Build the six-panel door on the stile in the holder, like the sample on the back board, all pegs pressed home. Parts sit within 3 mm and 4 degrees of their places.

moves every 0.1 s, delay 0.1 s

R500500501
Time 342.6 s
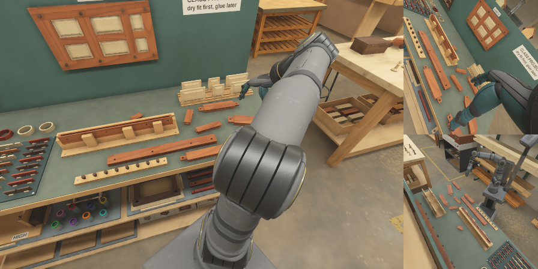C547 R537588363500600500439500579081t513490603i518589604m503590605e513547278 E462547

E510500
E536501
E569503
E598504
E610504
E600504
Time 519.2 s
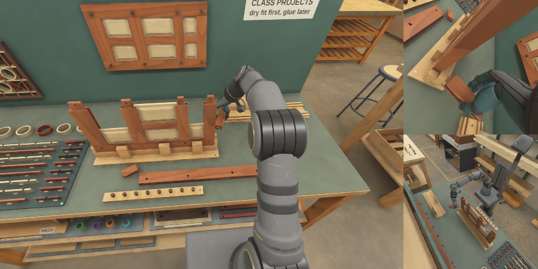C548 R514625389520597514406516529026t512520605i519558605m505558606e531561301 E495548

R446427507519501502500
R446428506521505507500
R445430504524509512500
R446433502527513518500
R448438500528517523500
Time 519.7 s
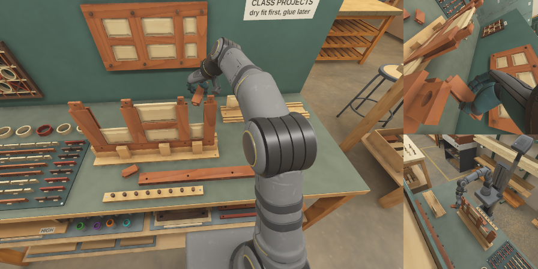C548 R490594392512589543409493540026t512520605i519558605m505558606e527554289 E495548

R453446498528519527500
R458455496527520529500
R462465493524518528500
R465473490522516525500
R466479487520514523500
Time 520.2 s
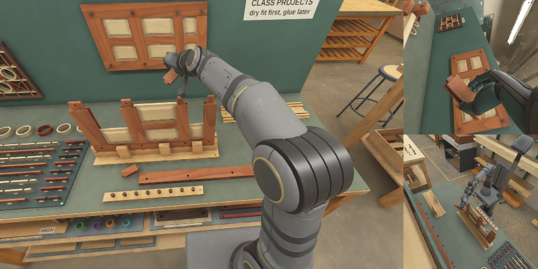C548 R473578391497571570431447550026t512520605i519558605m505558606e528550277 E495548

R465483484519513521500
R460487479519512521500
R454491473519512522500
R448496465520511523500
R444501458520510523500
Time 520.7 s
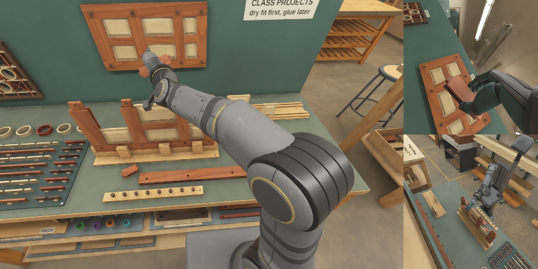C548 R457573383491552585456421543026t512520605i519558605m505558606e525550275 E495548

R440506451521509522500e461512509
R437510446520508521500
R435512443520507520500
R437515446519507519500
R447520464516506516500
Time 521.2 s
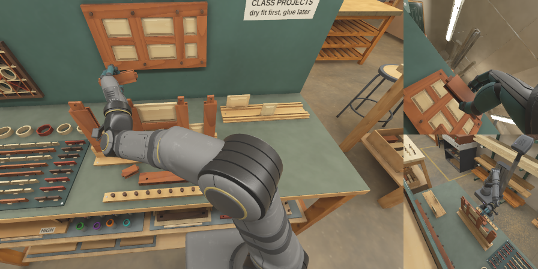C548 R432576363490524597486404523026t512520605i519558605m505558606e507557279 E495548

R459525483513505512500
R476531499
R489535505504501504500
R497532505
R500525504
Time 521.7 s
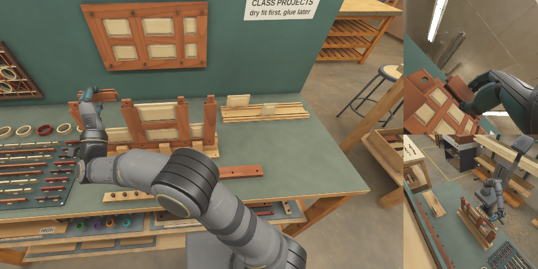C548 R422587359492512599497401512026t512520605i519558605m505558606e492570283 E495548

R501515502
hold
hold
hold
hold
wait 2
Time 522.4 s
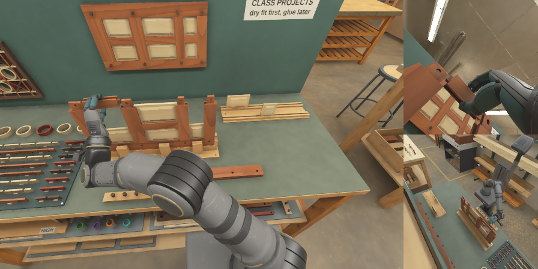C548 R421591360492512599497401512026t512520605i519558605m505558606e491572284 E495548

hold
hold
R502499501
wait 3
R501500501
hold
hold
R501499501500501501500t500515496i500495499
R500499500500502502500
R499499500499504503500
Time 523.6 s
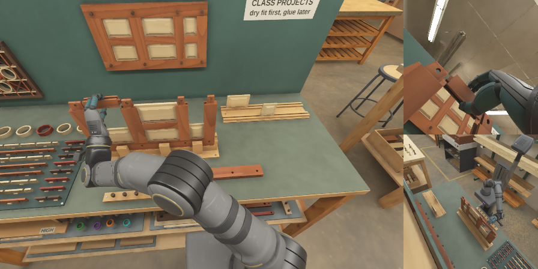C548 R422591360493512599498401512026t512520605i520558605m505558606e491572284 E495548

R499500500499504503500
R499501501499504503500
R500504501
R501504501
R503504501
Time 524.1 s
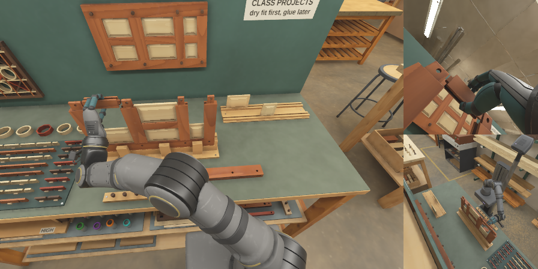C548 R421592360497513599502401513025t512520605i520558605m505559606e489574285 E495548

R503503501500500499500
R503504501500500497500
R501505500500500496500
R501506500
R501507500500500498500
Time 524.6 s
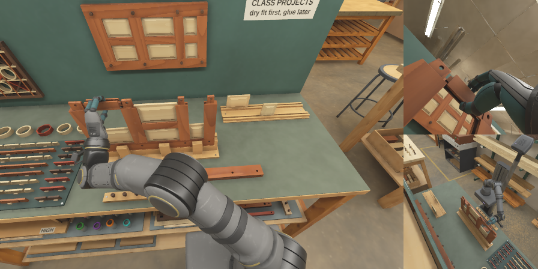C548 R421594360497513599499401513025t512520605i520558605m505559606e489574285 E495548

R501508500500500498500
R501508500
R501506500
Rt502515496
R501501501
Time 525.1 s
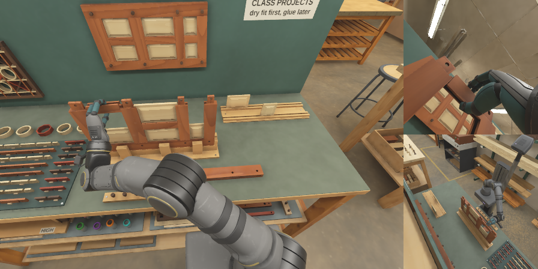C548 R421597360498513599497401513025t512520605i520558605m505559606e488575285 E495548

hold
hold
R501508501
R501518500500500501500
R501531500501500501500
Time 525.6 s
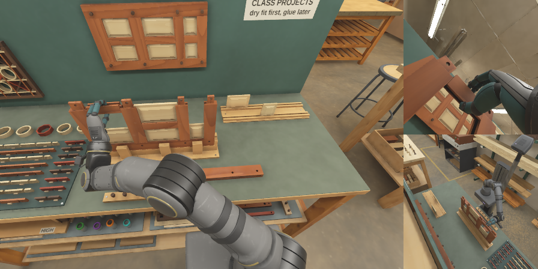C548 R421598360498513599497401513025t512520604i520558605m505559606e487576285 E495548

R501539500501500502500
R501537500
R501530500t501511497i500496499m500492497
R501517499500500501500t500504499i500499499m500497499
Rt500499500i500501500m500501500
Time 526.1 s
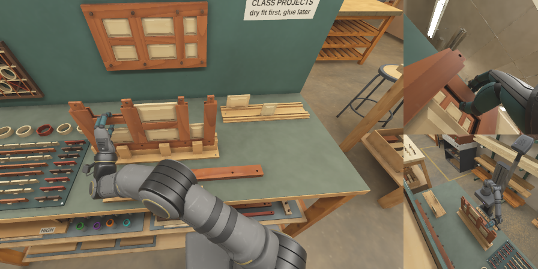C548 R421612360497512599499401512026t512519604i520558605m505558606e483584287 E495548

R501502498t500499500i500502500m500502500
Rt500498500i500502500m500502500
R501500497t500498500i500502500m500503500
R502501497t500497500i500503500m500503500
R502504497i500502500
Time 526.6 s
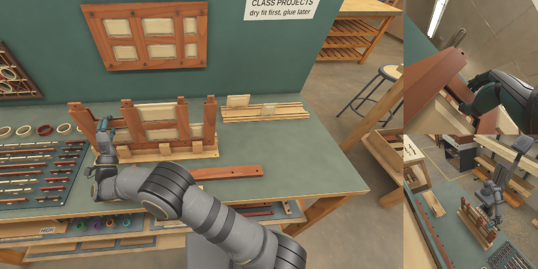C548 R421613359497512599499401512032t512517604i520561605m505562606e483584287 E495548

R502509498t500499500i499500500
R501512499i500499500
R501513499
R501510496
R501507494
